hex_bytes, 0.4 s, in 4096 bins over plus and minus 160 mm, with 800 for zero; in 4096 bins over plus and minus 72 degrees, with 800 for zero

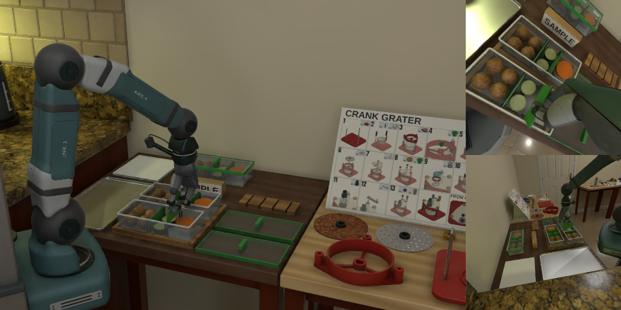R -153 714 1379, -30 82 -49, 44 58 69, 0, tips 36 55 113, 20 47 120, 5 40 64. Base. Camera 797, 0 38 93, 100 1 0

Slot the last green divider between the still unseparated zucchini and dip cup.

85487B89F8337EC7D9FFF800800800800800800800800800800800800
